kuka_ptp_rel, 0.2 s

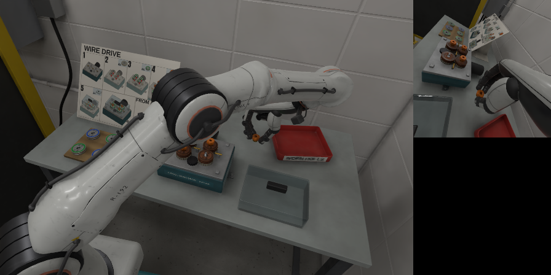R joints 48 49 58 4 108 -147, 583 -373 123, 2 7 -100, 51 86 7, 18, tips 20 45 176, 33 84 177, 8 85 177, -15 61 79, -31 60 72. Torso joints 483. Base. Camera -70 -294 699, 72 10 -68, 18 -98 4

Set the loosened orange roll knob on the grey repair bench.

PTP_REL {A1 0.17, A2 3.66, A3 -1.06, A4 1.69, A5 -3.09, A6 0.22}
GRIP(3.0)
SET_thumb({thumb_x -1.0, thumb_y 0.7, thumb_z -0.2})
